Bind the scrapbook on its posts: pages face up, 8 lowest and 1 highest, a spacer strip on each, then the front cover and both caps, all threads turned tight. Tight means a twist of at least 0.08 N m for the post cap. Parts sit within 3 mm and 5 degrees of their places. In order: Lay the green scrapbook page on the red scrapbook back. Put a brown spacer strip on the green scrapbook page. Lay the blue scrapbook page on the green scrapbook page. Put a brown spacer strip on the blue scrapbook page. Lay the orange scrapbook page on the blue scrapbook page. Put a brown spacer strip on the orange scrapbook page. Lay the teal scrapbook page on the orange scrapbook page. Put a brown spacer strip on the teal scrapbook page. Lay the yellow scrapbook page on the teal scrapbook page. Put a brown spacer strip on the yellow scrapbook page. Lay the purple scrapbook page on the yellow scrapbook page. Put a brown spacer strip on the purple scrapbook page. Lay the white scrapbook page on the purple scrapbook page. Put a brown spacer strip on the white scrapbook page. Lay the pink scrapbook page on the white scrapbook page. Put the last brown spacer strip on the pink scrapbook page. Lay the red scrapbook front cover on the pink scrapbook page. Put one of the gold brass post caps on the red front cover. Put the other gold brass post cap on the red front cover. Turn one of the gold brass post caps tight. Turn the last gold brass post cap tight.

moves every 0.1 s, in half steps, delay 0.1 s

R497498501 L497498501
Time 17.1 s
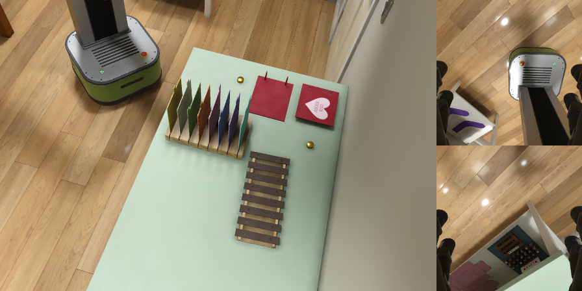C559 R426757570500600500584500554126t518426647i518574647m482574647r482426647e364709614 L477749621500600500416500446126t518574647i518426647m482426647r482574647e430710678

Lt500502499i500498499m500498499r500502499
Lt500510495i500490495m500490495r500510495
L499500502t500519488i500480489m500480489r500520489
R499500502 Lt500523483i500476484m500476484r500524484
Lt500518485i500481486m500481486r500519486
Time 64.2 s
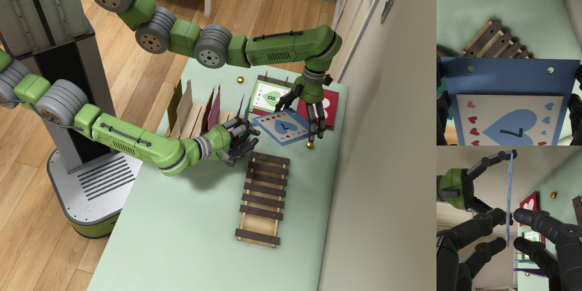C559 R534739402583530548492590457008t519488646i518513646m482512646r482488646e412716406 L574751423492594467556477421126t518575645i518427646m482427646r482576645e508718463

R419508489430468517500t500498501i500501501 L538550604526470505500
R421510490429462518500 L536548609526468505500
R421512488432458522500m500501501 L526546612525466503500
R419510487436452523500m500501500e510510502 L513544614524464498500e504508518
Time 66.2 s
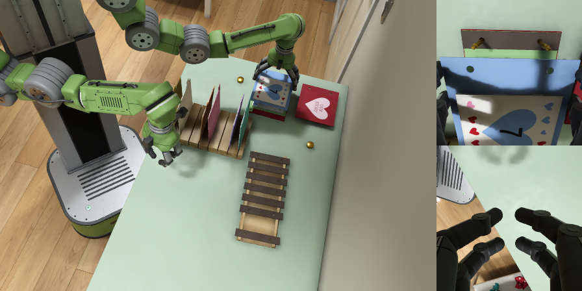C559 R475750391496600504577506436012t519486647i518514647m482514646r482486646e407706414 L569790496499600501596501472126t519575645i518426646m482427646r482575646e493742488

L502498518
L503502520
L504508518
L502512511t500492503
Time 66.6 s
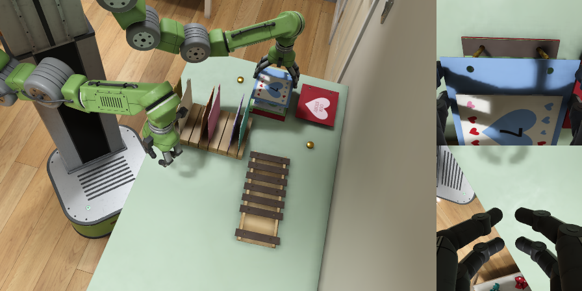C559 R475750391496600504577506436012t519486647i518514647m482514646r482486646e407706414 L569791499500600500596500472126t519575645i518426646m482427646r482575646e494742489

L499516504
L496520500
L496524500
L497530501
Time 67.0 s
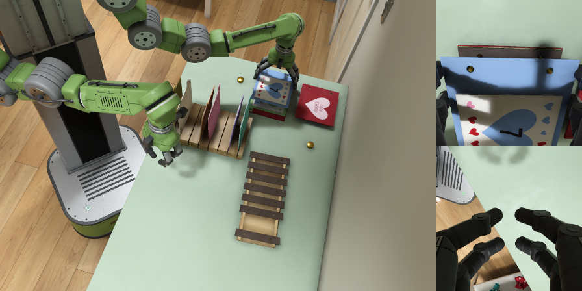C559 R475750391496600504577506436012t519486647i518514647m482514646r482486646e407706414 L570795501500600500596500472126t519574645i518426646m482427646r482575646e494743490

L497536501t500494502i500507502m500511503r500488504
L498528499t500498501i500502501m500504502r500496502
L498516499t500501500i500499500m500499500r500501500
L497506501t500501500r500501500
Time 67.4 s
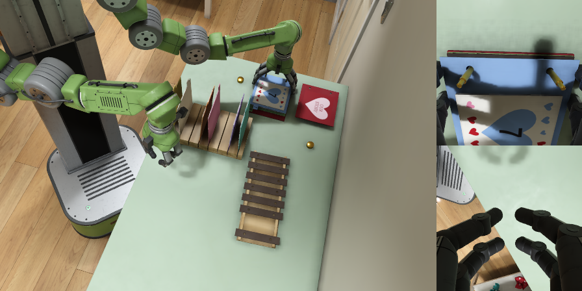C559 R475750391496600504577506436012t519486647i518514647m482514646r482486646e407706414 L570802501500600500596500472126t519575645i518426646m482426646r482575646e493745489

L496500500t500502500i500499500m500499500r500502499
Lt500502499i500498499m500498500r500502499
Lt500505497i500495497m500495497r500505497
Lt500509494i500491494m500491494r500509494
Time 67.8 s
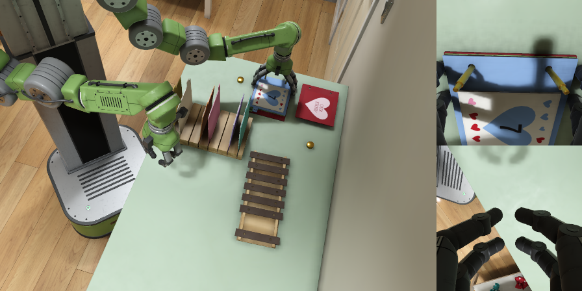C559 R475750391496600504577506436012t519486647i518514647m482514646r482486646e407706414 L570803501500600500596500472126t519577645i518424645m482423645r482578645e493745489

Lt500510493i500489493m500489492r500510493
Lt500506496i500492495m500492495r500507495
L498498499
hold
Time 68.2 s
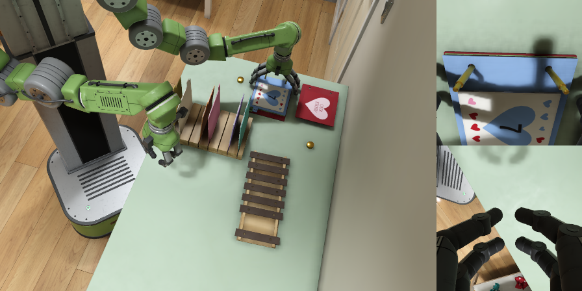C559 R475750391496600504577506436012t519486647i518514647m482514646r482486646e407706414 L570803501500600500596500472126t519588638i518413639m482414639r482587638e493745489

hold
hold
L497486501
L499472497500498500500t500496503i500503502m500504502r500497502
L503452480501486503500t500495503i500505503m500505503r500495503
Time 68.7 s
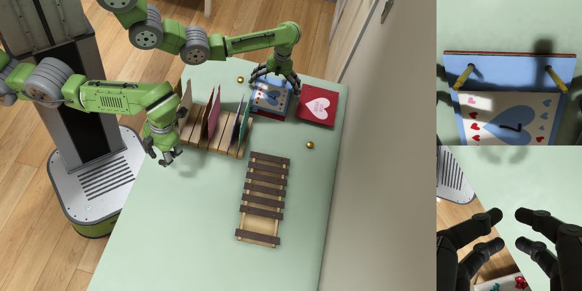C559 R475750391496600504577506436012t519486647i518514647m482514646r482486646e407706414 L570802500500600500596500472126t519588638i518412638m482412638r482588638e493745489

L510436457504470506500t500498501i500502501m500502501r500499501
L513432430507448509500t500496502i500506503m500506503r500495503
L512434406508430512500t500499501i500501501m500501501r500499501
L508438392508422512500t500499500i500502501m500502501r500497501
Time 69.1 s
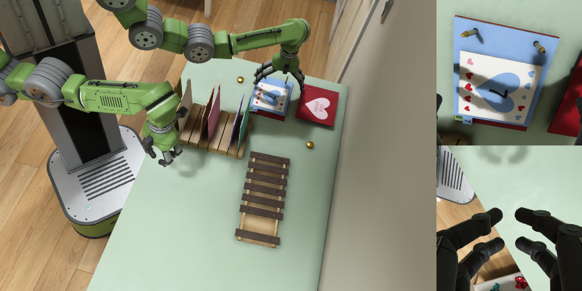C559 R475750391496600504577506436012t519486647i518514647m482514646r482486646e407706414 L572790491496600503600504495126t519584640i518416640m482416640r482585640e498738485

L503442388507420509500t500496501i500507503m500507503r500492503
L497444388506420507500t499500500i500501500m500500501r500499500
L490446385506420507500t500497501i500505502m500504502r500496502
L486452384504420506500t500495503i500508504m500508503r500492504
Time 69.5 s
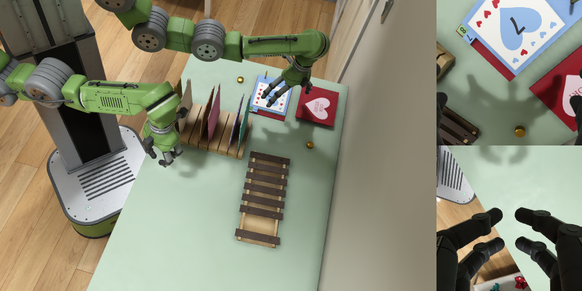C559 R475750391496600504577506436012t519486647i518514647m482514646r482486646e407706414 L574778467487599504585509552126t518580642i518421643m482421643r482579642e505723474

L482458382504422506500t500493504i500511505m500511504r500489505e514444452
L478466381502422507500t500504499i500494498m500494498r500506498e511462453
L476472380500422506500m500490496e509476454
L473480383499422508500e503490456
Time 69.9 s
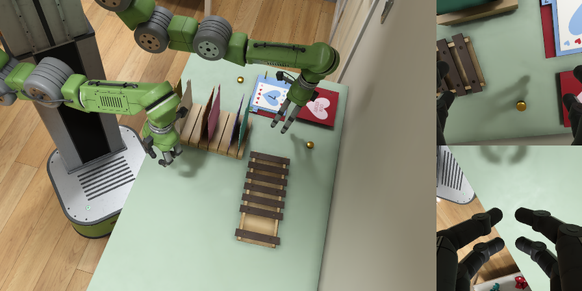C559 R475750391496600504577506436012t519486647i518514647m482514646r482486646e407706414 L570769441482598498541509591126t518577644i518427646m482426645r482573645e507711463

L469486382498420510500e499494457
L467496381496418511500r500501499e493500461
L465506382493420512500e488506464
L464522386491420514500e484516468
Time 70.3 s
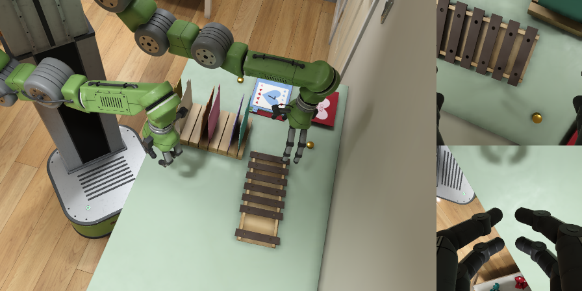C559 R475750391496600504577506436012t519486647i518514647m482514646r482486646e407706414 L565766414479597486482510598126t518583642i518418642m482417641r482583641e506709454

L462534390489420517500e480524473
L463548394487422519500
L464558401487424519500
L463572409488426521500
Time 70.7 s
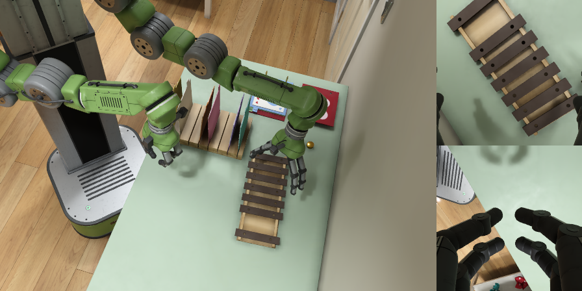C559 R475750391496600504577506436012t519486647i518514647m482514646r482486646e407706414 L557773388481593468429510570126t518583642i518417642m482417641r482583641e502714447

L466580419489432519500
L473566441491448514500
L484546464493466508500
L490524486494482504500
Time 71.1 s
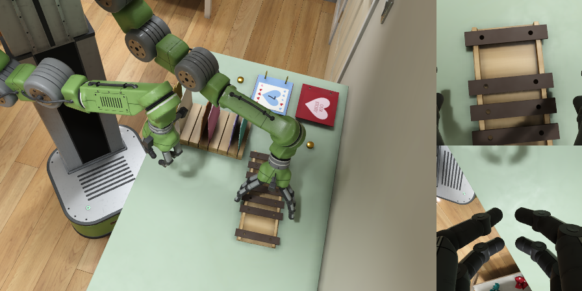C559 R475750391496600504577506436012t519486647i518514647m482514646r482486646e407706414 L551788370487588454404501528126t518583642i518417642m482417641r482583641e496722443

hold
hold
hold
L497510501501500498500
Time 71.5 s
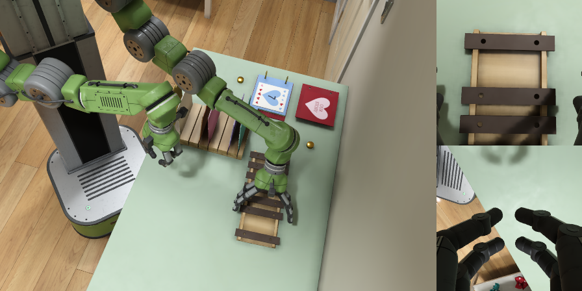C559 R475750391496600504577506436012t519486647i518514647m482514646r482486646e407706414 L550792368489586451402499520126t518583642i518417642m482417641r482583641e495724444

L497522501
L496532500501502498500
L496534500t500496502i500504502m500503502r500498501
L497524501501500498500t500494503i500506503m500508505r500493504
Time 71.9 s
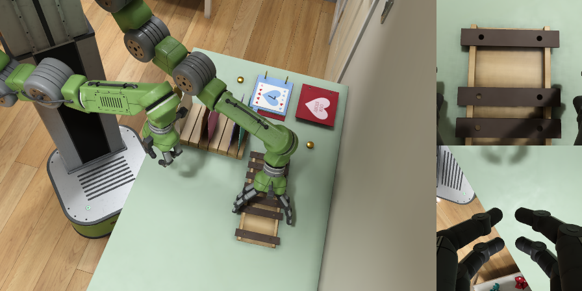C559 R475750391496600504577506436012t519486647i518514647m482514646r482486646e407706414 L550796368490587451402500521126t518583642i518417642m482417641r482583641e495725443

L497514503t500495503m500505503r500490505
Lt500497502i500504503m500506503
Li500503502m500505502r500498502
Lt500498501i500504502m500501500r500498501
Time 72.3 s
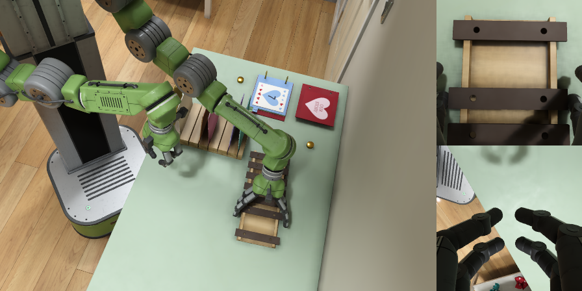C559 R475750391496600504577506436012t519486647i518514647m482514646r482486646e407706414 L550801368490587452402500521126t518577645i518423645m482423645r482575645e495727443

Lt500497501i500504501
Lt500499500i500503501m500502501r500498501
Lt500497501i500507503m500508504r500493503
R492498499 L497496501t500494502i500512504m500514505r500487504
